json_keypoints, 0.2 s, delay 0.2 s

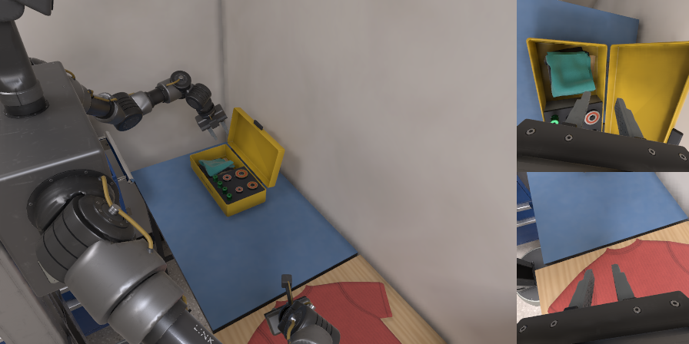R 435 -277 156, 24 57 -79, 97 -17 17, 30. L 634 469 199, 40 1 -92, 90 -18 39, 42. Base. Camera 88 -672 1072, 41 64 -65, 85 -52 3
{"right": {"points": [406.3, -344.6, 250.4, 410.2, -272.3, 151.5, 459.1, -280.7, 160.1]}, "left": {"points": [586.2, 467.9, 309.5, 661.5, 462.9, 211.3, 606.0, 474.1, 187.4]}, "base": [0.0, 0.0, 0.000]}

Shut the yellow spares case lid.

{"right": {"points": [406.2, -344.7, 250.5, 410.1, -272.4, 151.5, 459.0, -280.8, 160.1]}, "left": {"points": [596.2, 449.1, 344.7, 676.0, 434.6, 249.6, 619.7, 465.5, 223.0]}}
